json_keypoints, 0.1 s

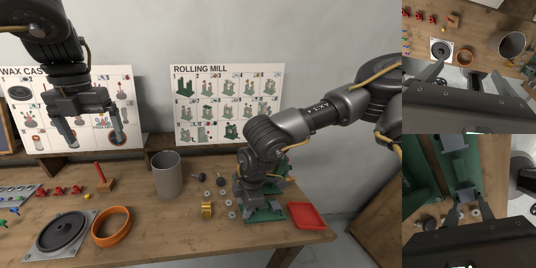R 422 -177 32, 0 0 -100, -100 -1 0, 41. L 486 227 293, 0 0 -100, 0 -100 0, 110. Base. Camera 140 -9 498, 85 -8 -52, -10 -100 0
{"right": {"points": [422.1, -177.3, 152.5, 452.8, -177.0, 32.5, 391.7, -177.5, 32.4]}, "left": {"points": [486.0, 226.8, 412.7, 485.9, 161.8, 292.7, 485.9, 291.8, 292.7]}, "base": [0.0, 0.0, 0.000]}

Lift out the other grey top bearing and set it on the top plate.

{"right": {"points": [422.2, -177.1, 150.3, 458.4, -176.9, 30.3, 386.4, -177.5, 30.3]}, "left": {"points": [485.9, 226.9, 412.6, 485.9, 161.9, 292.7, 485.8, 291.9, 292.6]}, "base": [0.1, 0.0, 0.000]}
